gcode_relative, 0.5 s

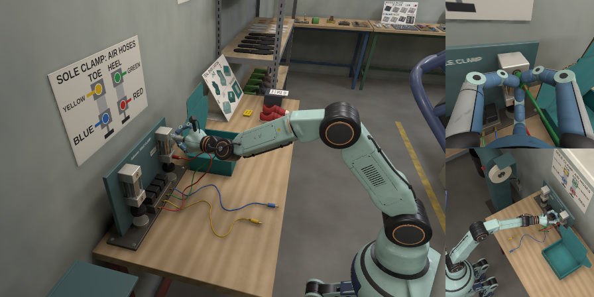R 757 -101 237, 93 -34 -14, -37 -82 -44, 10, tips 0 -9 129, 13 2 133, -14 8 133. Base. Camera 311 755 810, 24 -80 -55, -96 -29 1

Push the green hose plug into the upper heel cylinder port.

G91 G1 X0.2 Y-1.2 Z-1.7 A-0.3 B1.9 C0.7 S19.8
M100 (thumb) 0.0 -2.4 2.3
M100 (index) -1.8 4.7 0.1
M100 (middle) 0.4 0.9 -0.8
